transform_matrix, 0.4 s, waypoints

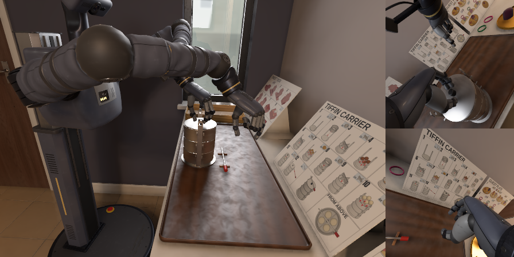R 642 -108 196, 0 0 -100, 98 -20 0, 25, tips 15 19 124, 15 74 125, 6 43 74, -10 40 66, -21 39 59. L 479 29 180, 7 2 -100, -95 29 -6, 27, tips 15 -26 124, 24 -67 125, 6 -68 125, -10 -41 61, -22 -40 57. Base. Camera 574 -708 454, -15 91 -39, 98 18 3
right matrix: 0.196 0.981 -0.001 0.642 0.981 -0.196 0.000 -0.108 -0.001 -0.001 -1.000 0.196; gripper: 0.025; thumb: 0.015 0.019 0.124; index: 0.015 0.074 0.125; middle: 0.006 0.043 0.074; ring: -0.010 0.040 0.066; little: -0.021 0.039 0.059
left matrix: -0.290 -0.955 0.068 0.479 -0.956 0.291 0.020 0.029 -0.039 -0.060 -0.997 0.180; gripper: 0.027; thumb: 0.015 -0.026 0.124; index: 0.024 -0.067 0.125; middle: 0.006 -0.068 0.125; ring: -0.010 -0.041 0.061; little: -0.022 -0.040 0.057
base: 0.000 0.000 0.000

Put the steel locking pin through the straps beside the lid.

right matrix: 0.196 0.981 -0.001 0.642 0.981 -0.196 0.000 -0.108 -0.001 -0.001 -1.000 0.197; gripper: 0.027; thumb: 0.015 0.017 0.125; index: 0.016 0.077 0.126; middle: 0.006 0.043 0.076
left matrix: -0.290 -0.955 0.060 0.479 -0.957 0.291 0.011 0.029 -0.028 -0.054 -0.998 0.180; thumb: 0.015 -0.025 0.124; index: 0.024 -0.068 0.125; ring: -0.010 -0.040 0.065; little: -0.021 -0.040 0.059
